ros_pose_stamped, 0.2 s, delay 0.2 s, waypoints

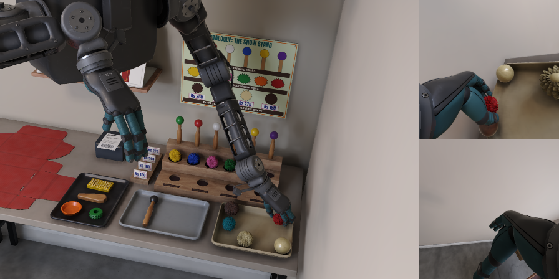R 422 -201 668, 0 0 -100, 100 0 0, 96, tips 15 -12 123, 21 106 124, 4 106 125, -13 107 122. L 367 454 69, -4 37 -93, -99 -11 0, 44, tips 16 -20 125, 21 -77 126, 4 -80 126, -10 -40 66. Base. Camera 1092 -641 1170, -60 60 -53, 68 73 7
right_pose: {position: {x: 0.4219, y: -0.2006, z: 0.6678}, orientation: {x: -0.707, y: -0.707, z: 0.000, w: 0.000}}
right_gripper: {position: 0.0960}
right_thumb: {thumb_x: 0.0149, thumb_y: -0.0120, thumb_z: 0.1231}
right_index: {index_x: 0.0211, index_y: 0.1057, index_z: 0.1242}
right_middle: {middle_x: 0.0039, middle_y: 0.1063, middle_z: 0.1253}
right_ring: {ring_x: -0.0126, ring_y: 0.1067, ring_z: 0.1216}
left_pose: {position: {x: 0.3668, y: 0.4540, z: 0.0692}, orientation: {x: -0.731, y: 0.656, z: 0.141, w: 0.128}}
left_gripper: {position: 0.0439}
left_thumb: {thumb_x: 0.0159, thumb_y: -0.0197, thumb_z: 0.1254}
left_index: {index_x: 0.0215, index_y: -0.0769, index_z: 0.1255}
left_middle: {middle_x: 0.0035, middle_y: -0.0804, middle_z: 0.1260}
left_ring: {ring_x: -0.0099, ring_y: -0.0403, ring_z: 0.0659}
base: {forward: 0.0000, left: 0.0000, turn_left: 0.000}

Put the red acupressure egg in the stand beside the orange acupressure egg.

right_pose: {position: {x: 0.4213, y: -0.2004, z: 0.6683}, orientation: {x: -0.707, y: -0.707, z: 0.000, w: 0.000}}
left_pose: {position: {x: 0.3466, y: 0.4726, z: 0.0949}, orientation: {x: -0.764, y: 0.616, z: 0.148, w: 0.121}}
left_gripper: {position: 0.0287}
left_thumb: {thumb_x: 0.0164, thumb_y: -0.0239, thumb_z: 0.1246}
left_index: {index_x: 0.0214, index_y: -0.0753, index_z: 0.1254}
left_middle: {middle_x: 0.0036, middle_y: -0.0781, middle_z: 0.1258}
left_ring: {ring_x: -0.0099, ring_y: -0.0404, ring_z: 0.0664}
base: {forward: -0.0002, left: -0.0001, turn_left: 0.000}
